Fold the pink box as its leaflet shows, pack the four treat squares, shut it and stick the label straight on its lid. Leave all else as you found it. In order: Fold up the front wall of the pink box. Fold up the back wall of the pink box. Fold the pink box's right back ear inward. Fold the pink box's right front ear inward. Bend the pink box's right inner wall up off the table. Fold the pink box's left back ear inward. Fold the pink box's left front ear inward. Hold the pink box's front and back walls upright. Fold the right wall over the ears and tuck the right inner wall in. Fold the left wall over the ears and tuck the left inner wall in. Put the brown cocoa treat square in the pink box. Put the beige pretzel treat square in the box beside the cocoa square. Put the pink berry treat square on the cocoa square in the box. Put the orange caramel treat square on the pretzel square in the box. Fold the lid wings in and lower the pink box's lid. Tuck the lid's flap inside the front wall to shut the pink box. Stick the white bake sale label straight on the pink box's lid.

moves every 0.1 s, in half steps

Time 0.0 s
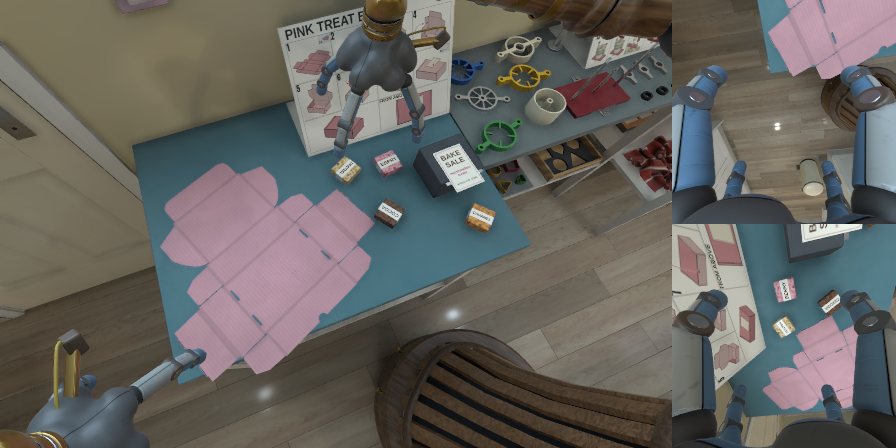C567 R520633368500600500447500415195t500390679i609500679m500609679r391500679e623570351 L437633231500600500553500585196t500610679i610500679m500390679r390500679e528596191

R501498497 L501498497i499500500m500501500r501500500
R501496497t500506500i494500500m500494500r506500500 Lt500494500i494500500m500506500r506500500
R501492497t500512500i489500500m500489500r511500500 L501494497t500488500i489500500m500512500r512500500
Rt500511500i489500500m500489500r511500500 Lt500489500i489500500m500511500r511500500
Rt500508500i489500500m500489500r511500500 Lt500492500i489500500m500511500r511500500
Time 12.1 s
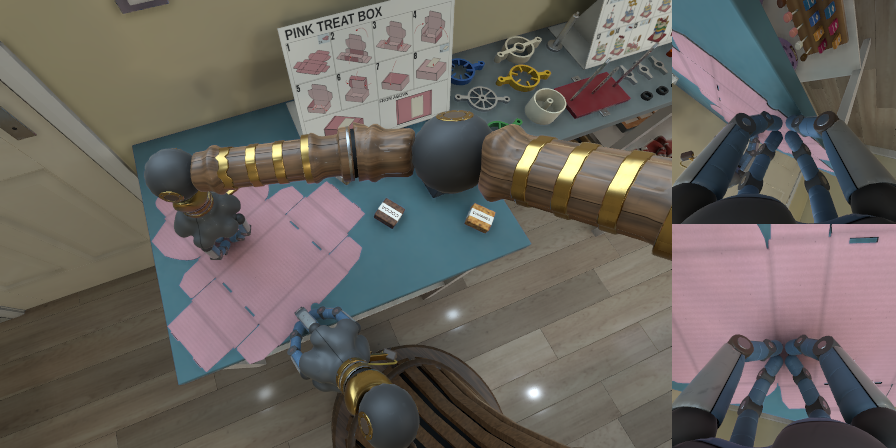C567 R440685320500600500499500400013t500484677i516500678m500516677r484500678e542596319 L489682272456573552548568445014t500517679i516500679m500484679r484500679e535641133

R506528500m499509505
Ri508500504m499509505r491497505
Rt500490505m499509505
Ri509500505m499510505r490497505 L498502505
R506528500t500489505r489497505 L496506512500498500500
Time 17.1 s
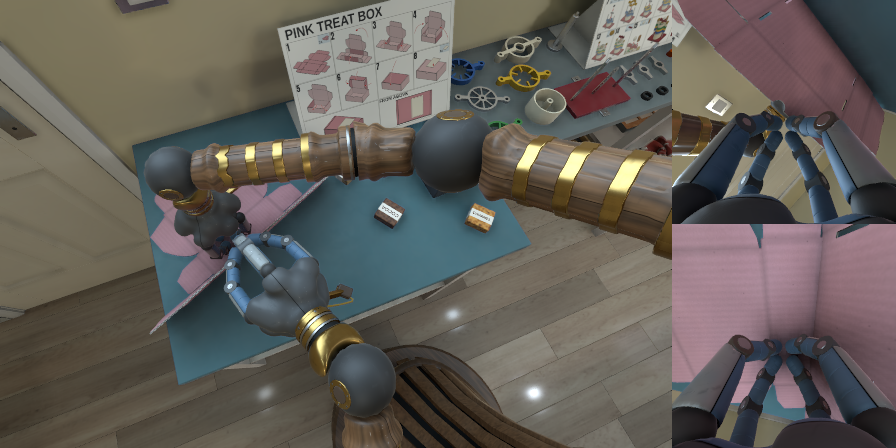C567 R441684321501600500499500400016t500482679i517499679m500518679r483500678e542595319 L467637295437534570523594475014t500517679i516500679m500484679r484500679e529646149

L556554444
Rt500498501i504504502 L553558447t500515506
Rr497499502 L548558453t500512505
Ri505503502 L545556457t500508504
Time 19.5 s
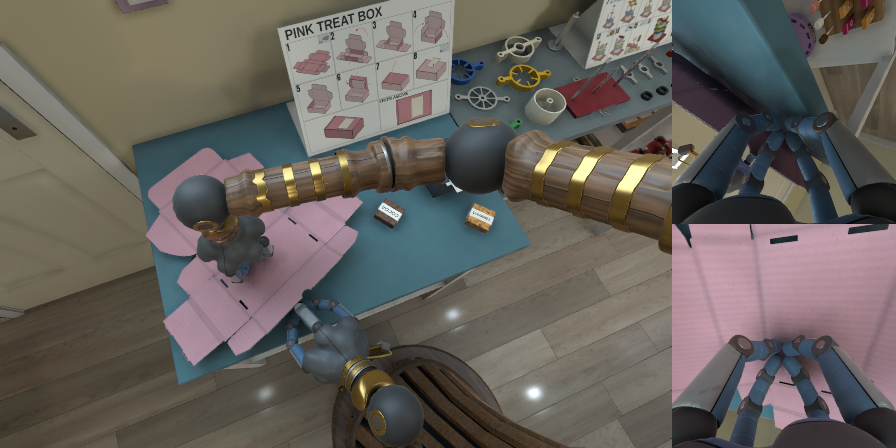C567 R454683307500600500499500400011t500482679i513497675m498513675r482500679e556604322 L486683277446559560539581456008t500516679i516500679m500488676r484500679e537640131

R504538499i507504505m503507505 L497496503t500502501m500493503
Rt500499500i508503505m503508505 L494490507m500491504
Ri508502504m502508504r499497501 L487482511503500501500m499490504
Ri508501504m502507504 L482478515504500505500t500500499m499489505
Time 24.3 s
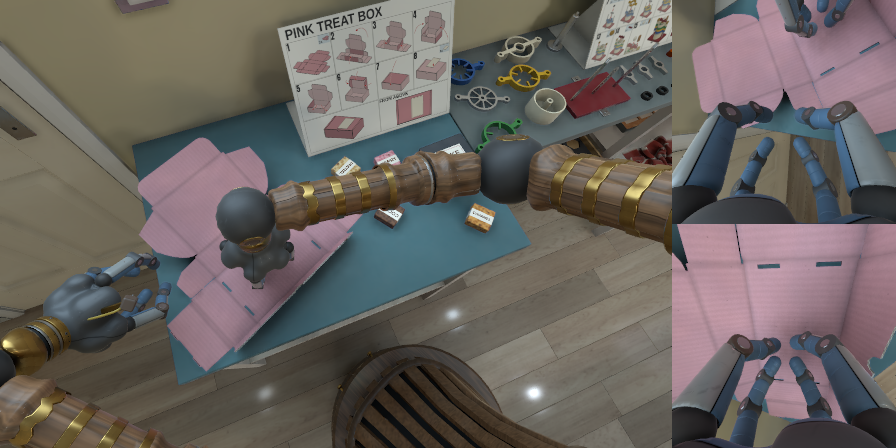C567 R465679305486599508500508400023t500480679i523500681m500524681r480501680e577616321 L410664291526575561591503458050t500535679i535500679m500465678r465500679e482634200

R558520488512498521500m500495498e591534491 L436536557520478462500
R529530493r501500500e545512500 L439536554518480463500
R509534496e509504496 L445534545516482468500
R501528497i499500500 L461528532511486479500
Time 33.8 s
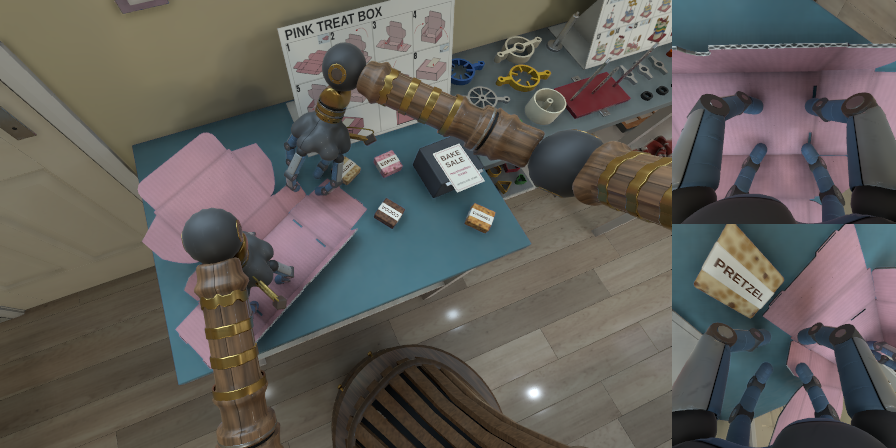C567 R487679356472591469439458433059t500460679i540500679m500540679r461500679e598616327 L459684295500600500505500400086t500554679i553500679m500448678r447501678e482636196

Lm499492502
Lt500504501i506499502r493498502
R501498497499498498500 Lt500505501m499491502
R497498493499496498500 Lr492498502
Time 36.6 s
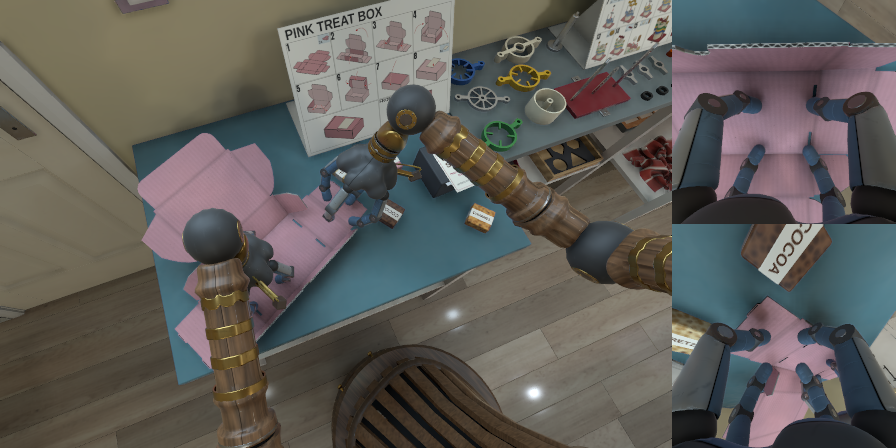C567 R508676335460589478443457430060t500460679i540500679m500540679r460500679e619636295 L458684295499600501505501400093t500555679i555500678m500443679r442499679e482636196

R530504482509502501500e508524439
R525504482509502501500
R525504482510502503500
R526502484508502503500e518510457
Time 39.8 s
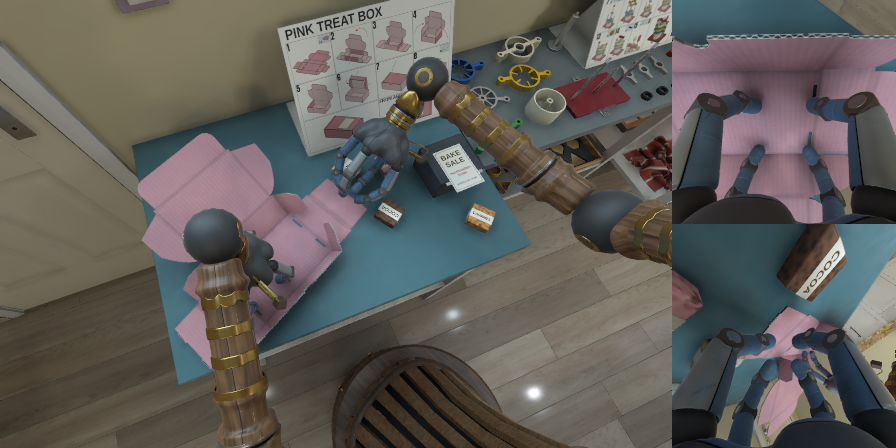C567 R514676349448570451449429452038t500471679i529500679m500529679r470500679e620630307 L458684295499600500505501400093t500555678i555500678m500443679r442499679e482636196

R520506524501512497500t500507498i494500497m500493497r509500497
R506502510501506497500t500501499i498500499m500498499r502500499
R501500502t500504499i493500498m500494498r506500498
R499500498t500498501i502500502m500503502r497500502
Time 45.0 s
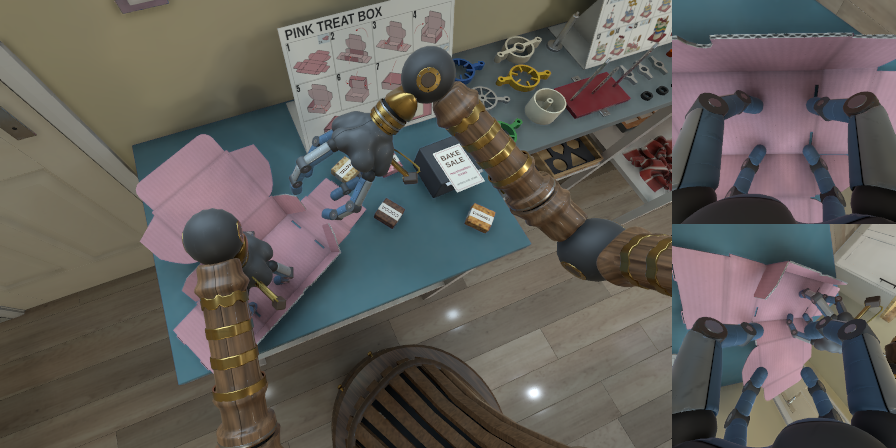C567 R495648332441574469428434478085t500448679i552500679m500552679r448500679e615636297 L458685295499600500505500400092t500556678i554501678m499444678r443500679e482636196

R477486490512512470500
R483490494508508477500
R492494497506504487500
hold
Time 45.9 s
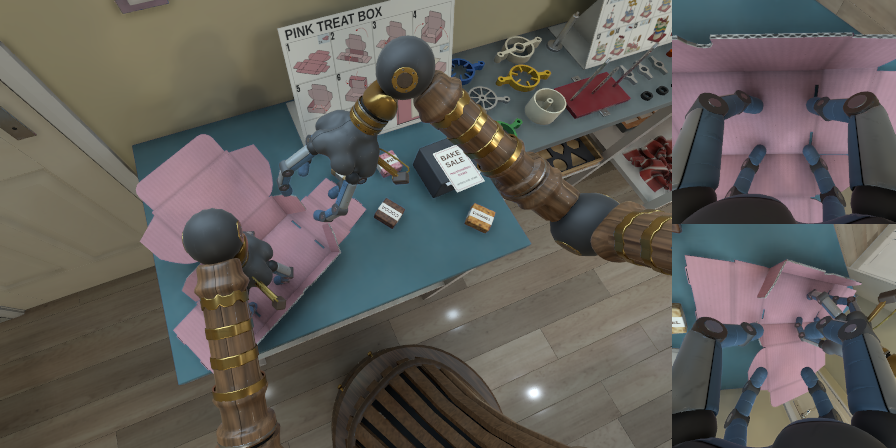C567 R492647331451584476419446479085t500447679i553500679m500552679r448500679e611631306 L458685295499600500505500400092t500556678i554502678m499444678r443500679e482636196

R499504498
hold
hold
hold
R507506506499496503500t500505500i495500500m500495500r505500500
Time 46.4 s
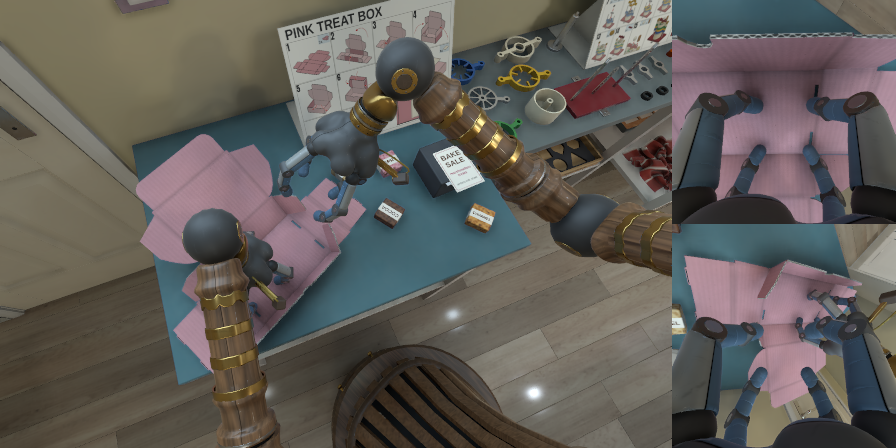C567 R492647331451584476419446479085t500447679i553500679m500552679r448500679e611632306 L458685295499600500505500400092t500556678i554502678m499444678r443500679e482636196

R518516514498490507500t500510500i489500500m500489500r511500500
R537532529498482511500t500512500i488500500m500488500r512500500
R550544541499472515500t500512500i488500500m500488500r513500500e535502491
R562554549499466520500t500512500i488500500m500488500r513500500e537496501
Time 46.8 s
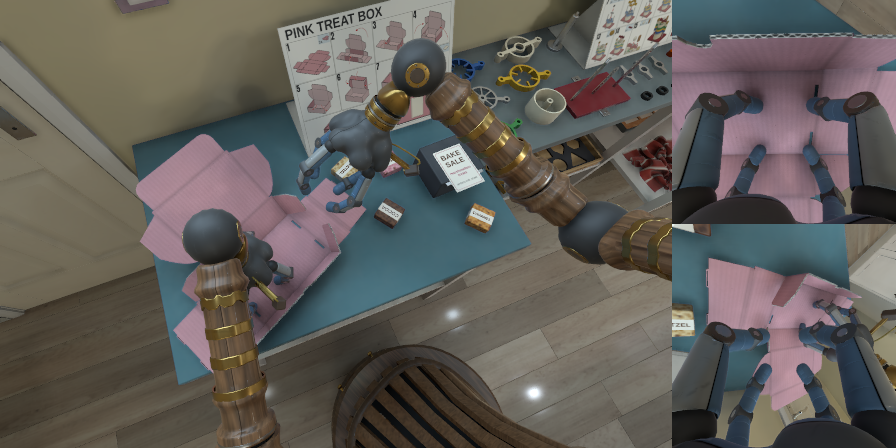C567 R499653337448579468427439469060t500461679i541500679m500540679r460500679e617633303 L458685295499600500505500400092t500556678i554501678m499444678r443500679e482636196

R566560554497466520500t500512500i487500500m500487500r512500500
R557562549498470516500t500504498i493500497m500493497r507500497
R545562538500478511500t500513494i479500490m500479490r521500490
R529562525500488506500t500501500i497500499m500497499r503500499
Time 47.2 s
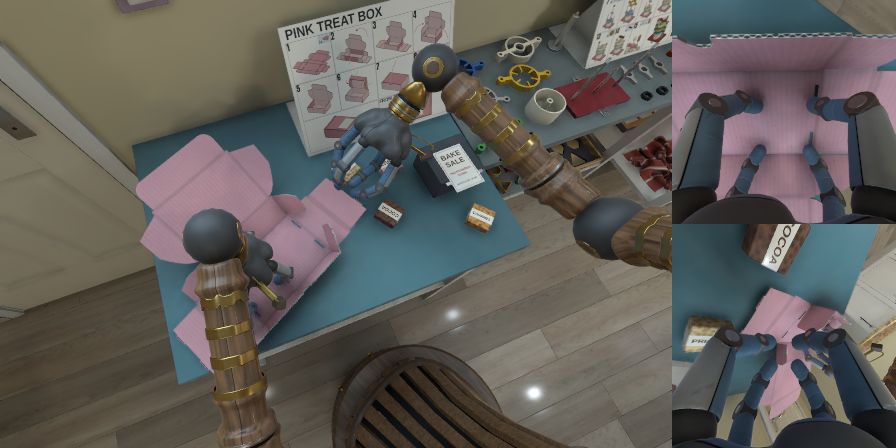C567 R512667347446571455444430455033t500473676i526500676m500525676r475500676e622631304 L458685295499600500505500400092t500556679i554502678m499444678r443500679e482636196

R517558515t500509497i487500495m500487495r513500495
R507552506t500515492i479500488m500479488r521500488
R503546501t500498501i504500502m500504502r496500502
R495536493502500499500t500490506i515500508m500515508r485500508
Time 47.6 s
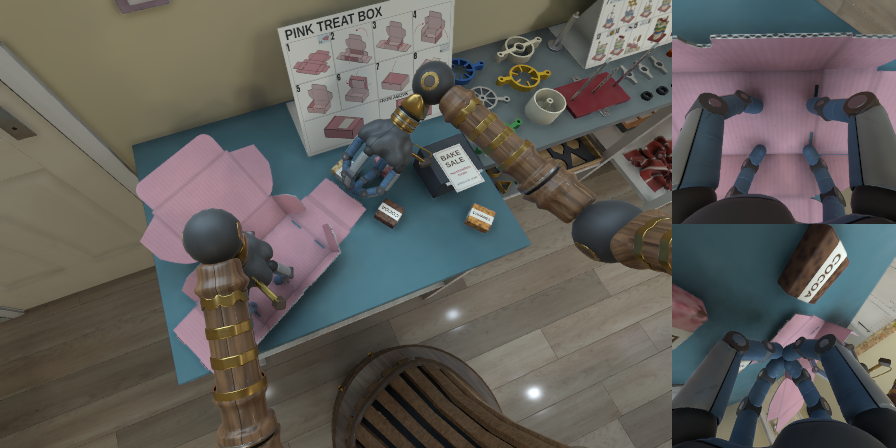C567 R514678349446571454446429455009t500484672i512499670m500512670r489499670e621632303 L458685295499600500505500400092t500556678i554501678m499444678r443500679e482636196

R489524487e497502499
R485512484
R488502485
Rt500497502
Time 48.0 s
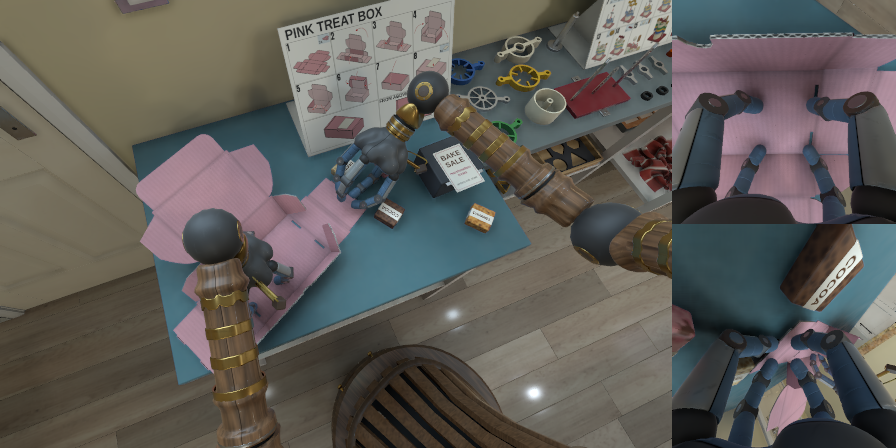C567 R512682347446571455446430454033t500475678i527500678m500527678r473500678e621633302 L458685295499600500505500400092t500556679i554502678m499444678r443500679e482636196

R495498491t500497502
R495494491t500497501
R495488491t500497501
R495482491495500504500
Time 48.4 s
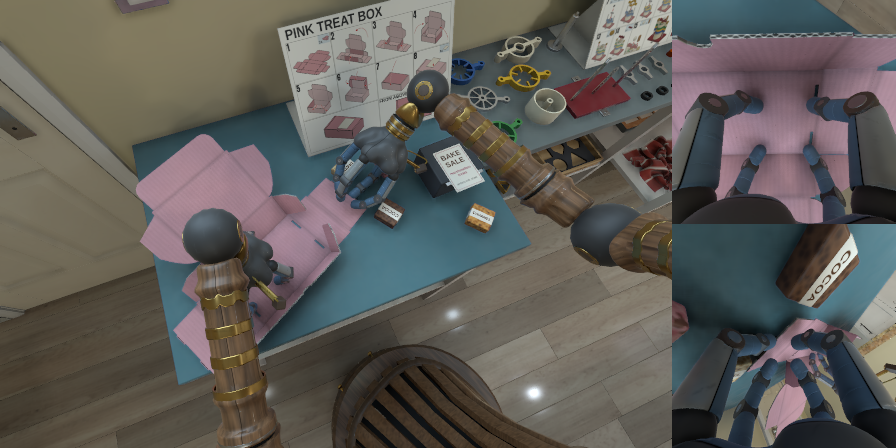C567 R512680346446571455446430454038t500470679i528500678m500527678r473500679e621633302 L458685295499600500504500400092t500556679i554502678m499444678r443501679e482636196

R495478493491500510500
R497478493488500513500t500502500
R496480491487500516500
R494480490483498517500t500503499
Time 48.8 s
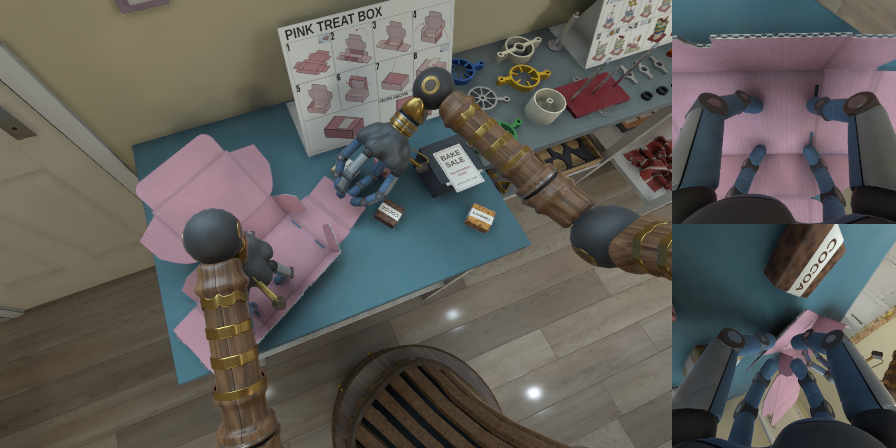C567 R512675346440563450452422459037t500470680i528500678m500528678r473500679e620633301 L458685295499600500504500400092t500556679i554502678m499444678r443501679e482636196

R491480488482498520500
R490482485481500522500t500502499
R489482483481502522500t500501500
R489480483479504523500
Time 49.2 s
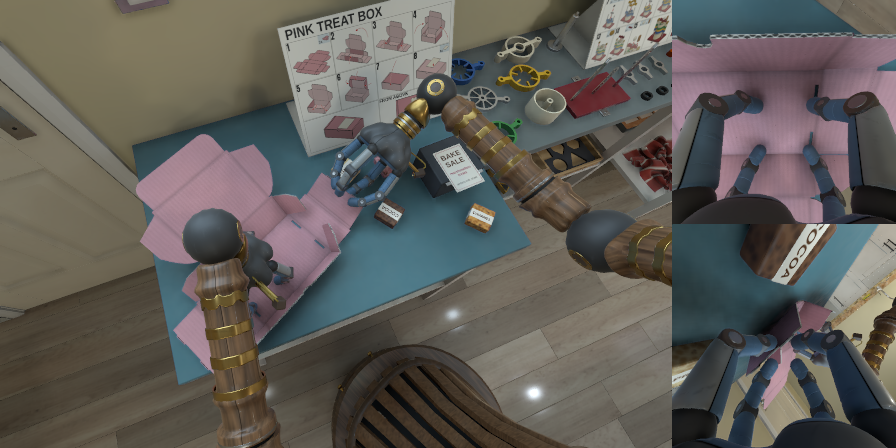C567 R510671343432546443465411470035t500472679i528500678m500528678r473500679e619635299 L458685295499600500505500400092t500556679i554502678m499444678r443500679e482636196

R489482483478506526500
R489482483480510525500
R486482482485512521500
R483478479492508512500t500499501
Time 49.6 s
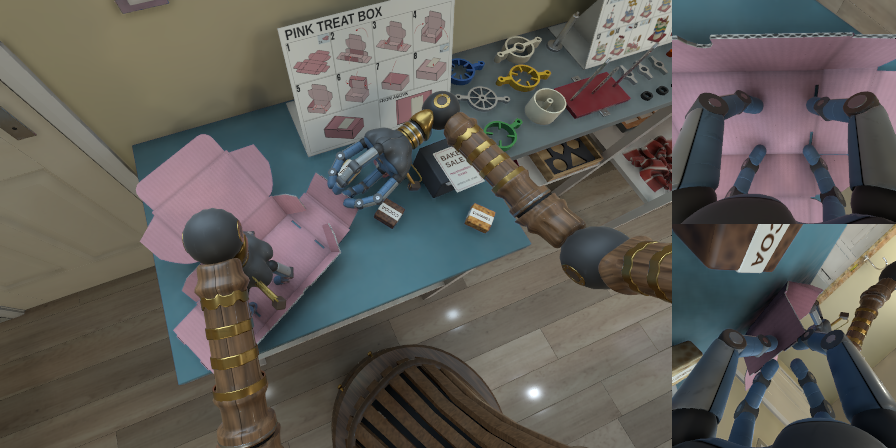C567 R507666340422525443480403485034t500474678i528500678m500528678r473502679e616638292 L458685295499600500505500400092t500556679i554502678m499444678r443500679e482636196

R483478479r499497500
R487488484
R492496490498500501500r499496500e503500501
Rt500498502i498497500r499495501
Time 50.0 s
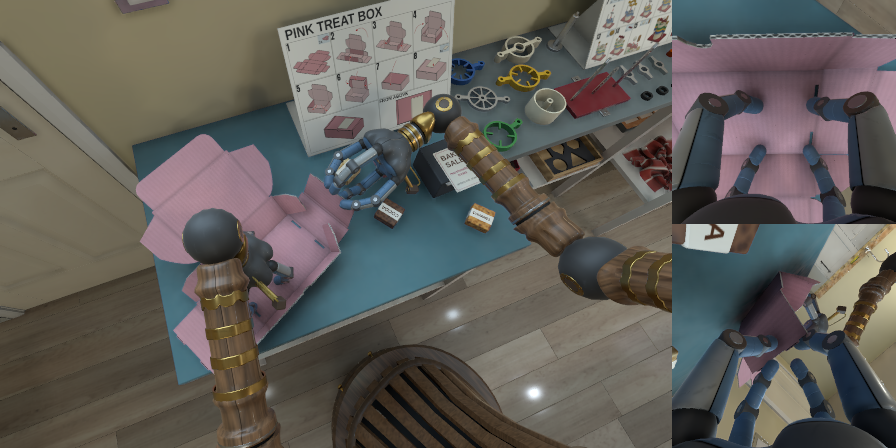C567 R506663338420524444481403486034t500474678i529502679m500528678r473503678e616639289 L458685295499600500505500400092t500556679i554502678m499444678r443500679e482636196

Ri498496500
R493500492t500495501i500496499m500503500r496494500
R491492488t500494501i501496499
R488480485i500496499r496494501
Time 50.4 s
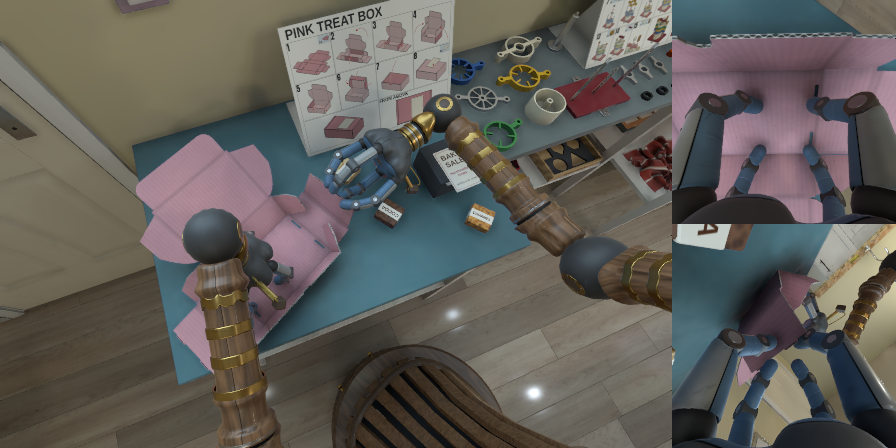C567 R505662338420523444481403486039t500471679i530500679m500529678r471500678e616639289 L458685295499600500505500400092t500556679i554502678m499444678r443501679e482636196

R481470478t500492501i503497499m500504500r493496501
R473466470500502500500i503498499r493497501
R466466462t500492500i507499499m500505500r491499500
R461468455501500497500t500494500r495501500
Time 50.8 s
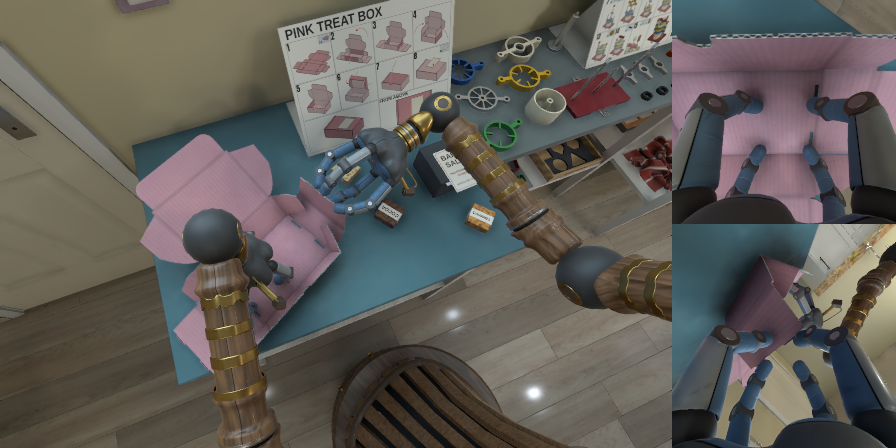C567 R500655333420524445481403486050t500463679i534498678m500533678r464496679e614641285 L458685295499600500505500400092t500556678i554501678m499444678r443500679e482636196

R455474451502498495500t500493500i507500500m500505501r497503500
R454480447505496492500t500493500i505502501m500505501r498503500e492502495
R454486447505496492500t500493500i504502501m500506500r497502500e492500501
R459492454506496493500t500494500i503502501m500505500r496501500
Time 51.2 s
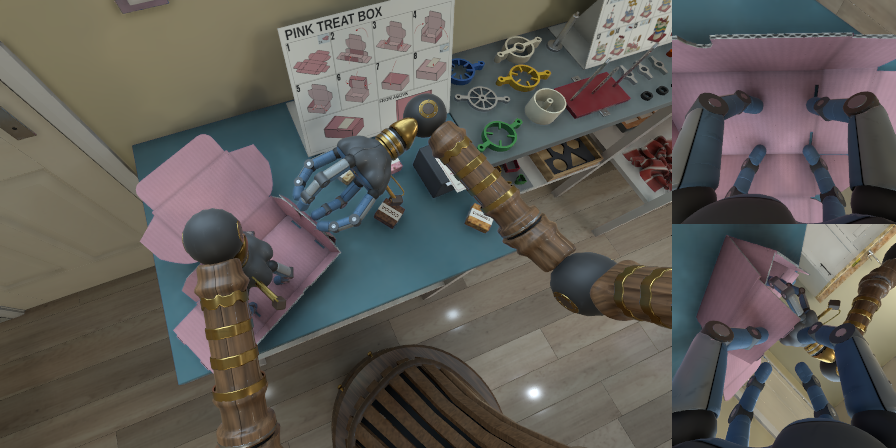C567 R491650322423530444475405482064t500455679i540499679m500539679r460499679e612642283 L458685295499600500505500400092t500556678i554501678m499444678r443500679e482636196

R466496462505496496500t500494500i504501500m500505500r496501500
R473498470503496497500t500494500i505500500m500505500r495501500
R489494487i505500500m500505500r496500500
R507488506497502503500t500495500i505500500m500506500r495500500
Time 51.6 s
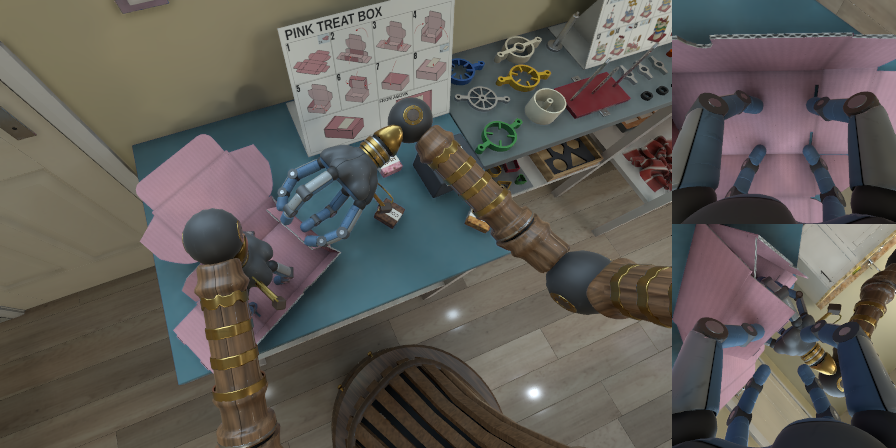C567 R485650316426534443473406479077t500448679i546500679m500545679r455500679e610642284 L458685295499600500505500400092t500556678i554501678m499444678r443500679e482636196

R529484532494506507500i504500500r496500500
R542482548494506507500t500496500i505500500m500505500r494500500
R538484549503510490500t500496500i505500500m500504500
R523488538510514470500t500498500e521488533
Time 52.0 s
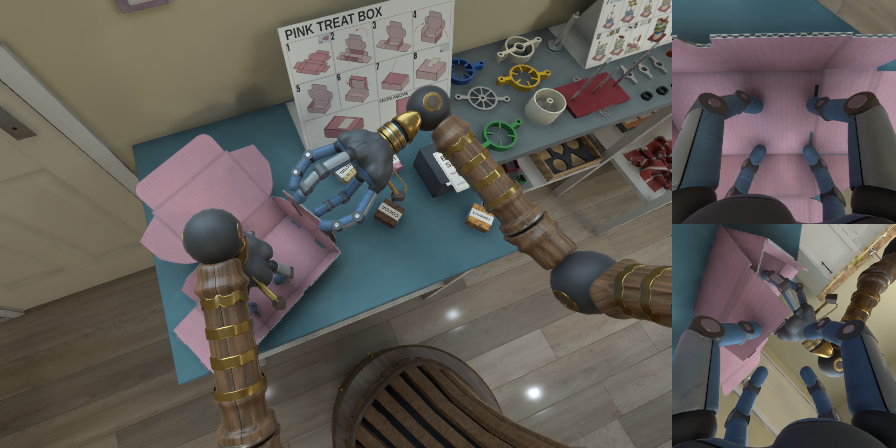C567 R493646325422533446472406482088t500443679i551500679m500551679r449500679e612641284 L458685295499600500505500400092t500556679i554502678m499444678r443500679e482636196

R509490529513516461500
R499492520515516460500t500502501
R485494506515514460500t500504501
R475496497515516460500t500504500
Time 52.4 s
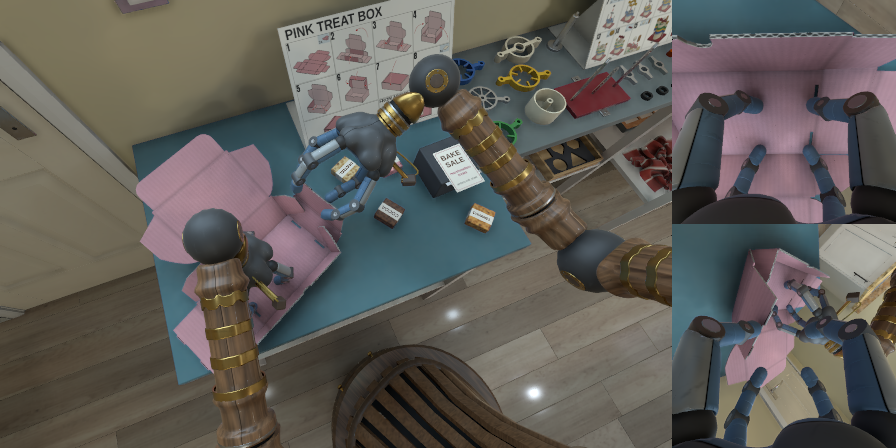C567 R493646330431560459443421479089t500444679i553500679m500553679r448500679e615638294 L458685295499600500505500400092t500556678i554501678m499444678r443500679e482636196

R470498494515516462500
R470498494515514462500t500502500
R476498494512512470500t500502500
R483498496509510479500
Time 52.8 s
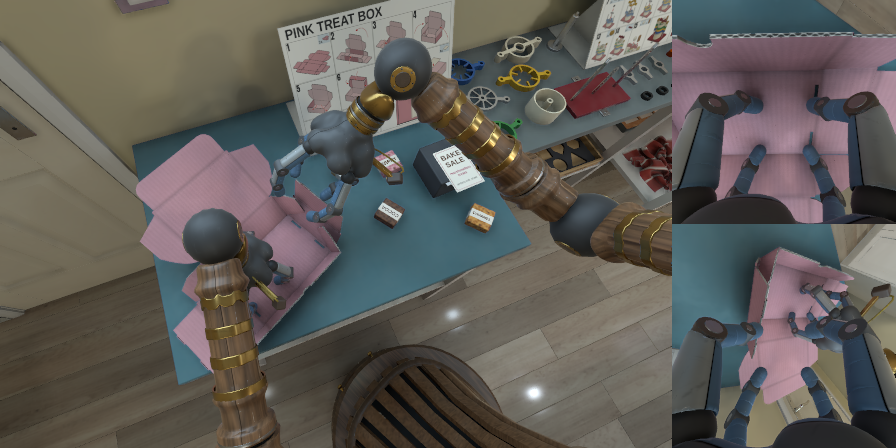C567 R488646330447581473422442479086t500447679i553500679m500553679r447500679e611631307 L458685295499600500505500400092t500556679i554502678m499444678r443500679e482636196

R492498497505504490500
Rt500501499
hold
hold
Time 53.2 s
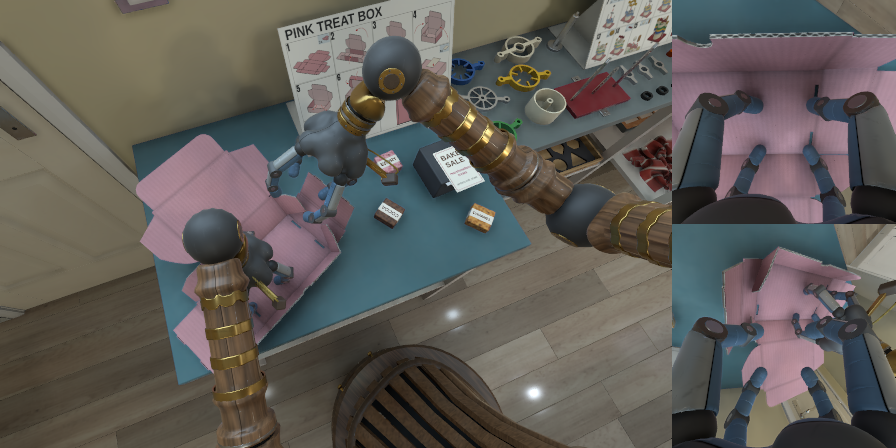C567 R487646330451584476419446479085t500448678i553500679m500553679r448500679e609630310 L458685295499600500505500400092t500556678i554501678m499444678r443500679e482636196

Rt500499501
hold
Rt500499500
R499502496501502497500 L505524496
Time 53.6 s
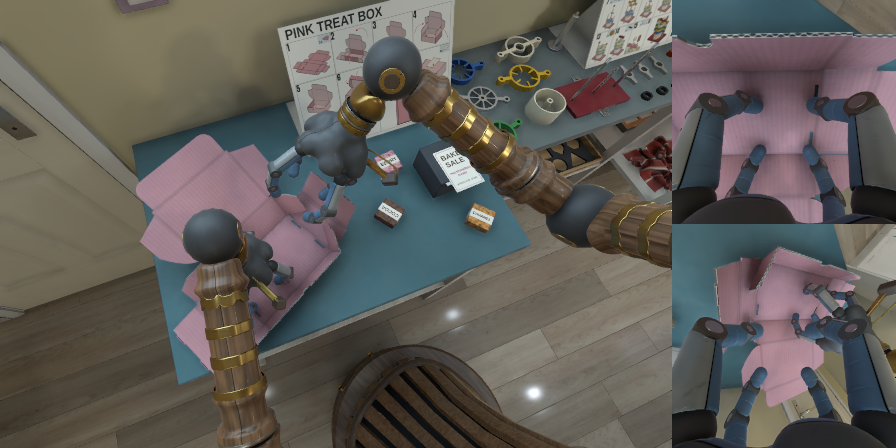C567 R487646330451584476419446479086t500447679i553500679m500553679r447500679e609630309 L458685295499600500505500400092t500556678i554501678m499444678r443500679e482636196

R494508490503504492500 L505514496
R486514480506504487500 L503498497
R479520467508508477500e469482525 L496470495501504497500
R475526458511512472500e456476530 L487444488506510498500t500499500m501501500
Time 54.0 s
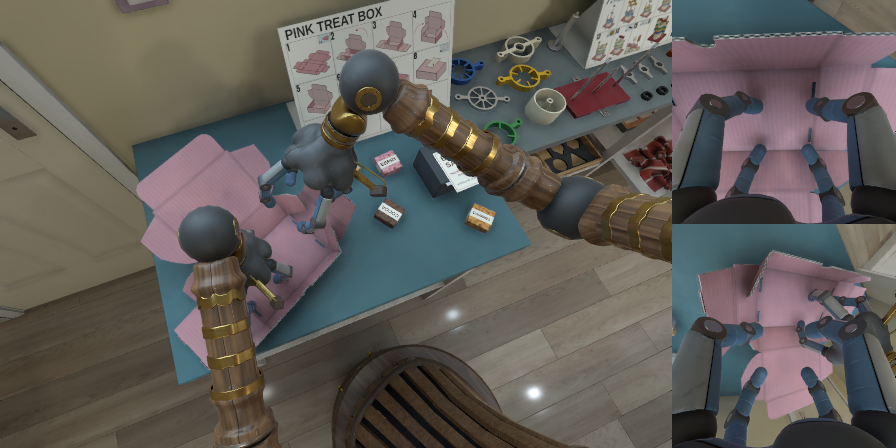C567 R484650326461590482411458482086t500447679i553500679m500553679r447500679e605628312 L457680295500600501502501400091t500555679i553500678m499445679r445500679e482636196

R474528454512512470500 L476440466515522494500t500499500i499500500r501500500
R481522462510508477500 L477462462515526494500t500496500i497500501m500504500r504500500
R493508481505504490500 L486484475507514497500t500491500i492500501m500510500r509500500
Lt500488500i489500500m500512500r512500500
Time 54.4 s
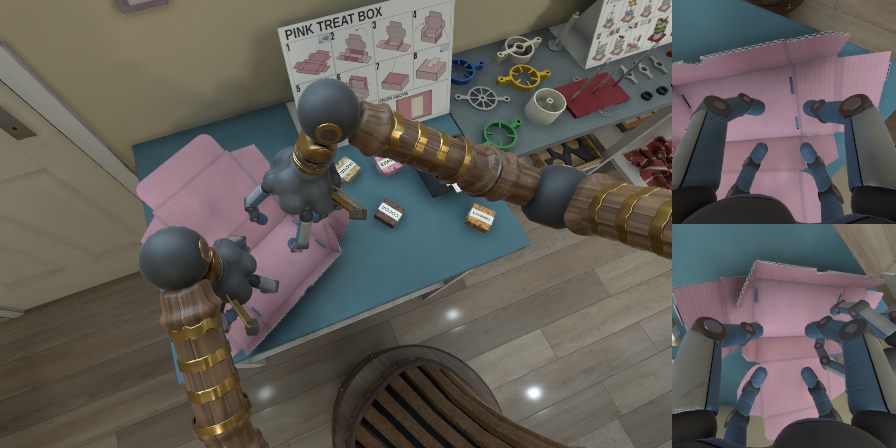C567 R481654320473596489405471485086t500447679i553500679m500553679r447500679e597625316 L454674290504600509489509401077t500548679i548500679m500451679r451500679e482637190

R503500501500500500500 Lt500493500i493500500m500508500r508500500
Lt500499499i497500499m500502499r502500499
Lt500499500i499500500m500501500r501500500
Lt500499500i499500500m500501500r501500500
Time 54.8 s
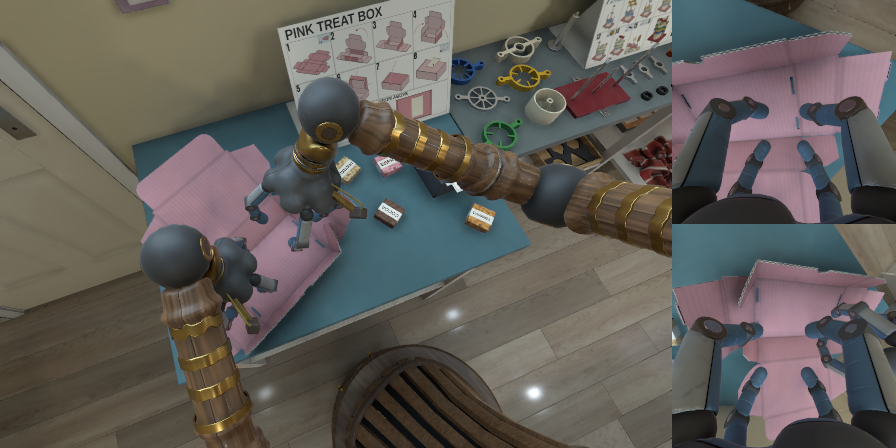C567 R481654320473596489405471485086t500447679i553500679m500553679r447500679e597624316 L454674290503600508490508401067t500543678i543500679m500456679r456500679e482637190

L501498497i499500500m500502500
R501498497
Li499500500r501500500
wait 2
R500502494501502497500 L496496491502504499500
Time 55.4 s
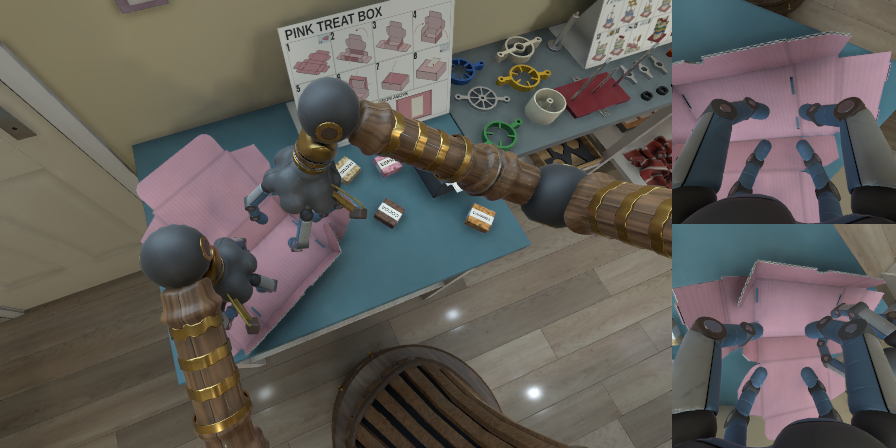C567 R481654320473596489405471484086t500447679i553500679m500553679r447500679e597624316 L454674290503600508490508401065t500542679i542500679m500458679r458500679e482637190

R496506489502502493500 L491490482506510498500i499500500m500501500r501500500
R486516475507506484500 L480482465513522495500
R477526462510510475500 L467476448521536494500
R471536453512512470500 L457478444525542492500t500499500
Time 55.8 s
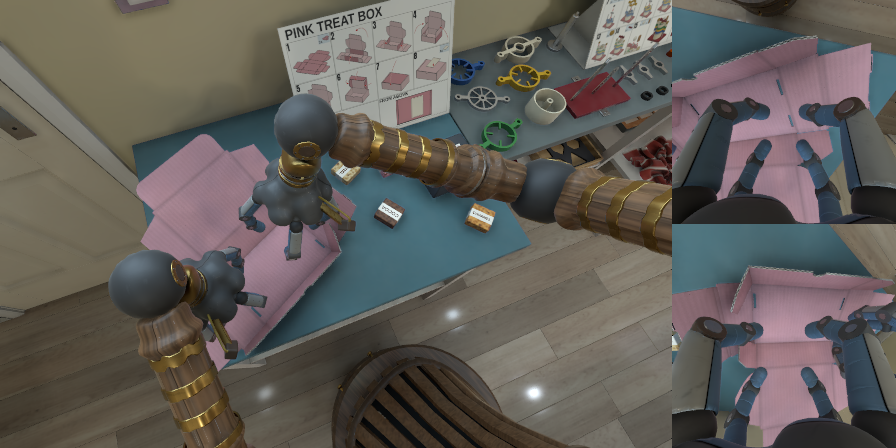C567 R478658316483598493402483488086t500447679i553500679m500553679r447500679e589622318 L450670284508598517474518405065t500542679i541500679m500458679r459500679e485640184

R473546459512512470500 L447486447522542491500
R482568470509508479500 L436500456521540492500t500499500i499500500m500501500r502500500
R492584484505504490500 L422514466521538492500r501500500
R500584494e498512484 L420528482519534493500i499500500
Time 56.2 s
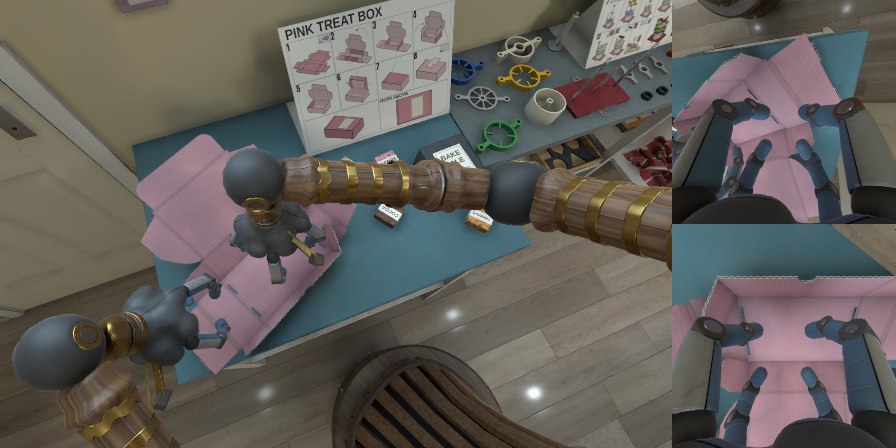C567 R474672310500600500400500494086t500447679i553500679m500553679r447500679e577621315 L436670275522593528449536422063t500541679i540500679m500459678r460500679e482639178

R502572499 L423534495513526495500r501500500
R504554500 L436534516508514499500i499500500
R504536499t500498500i502500500m500502500r498500500 L452532531
R502524499 L472522528501500502500m500501500
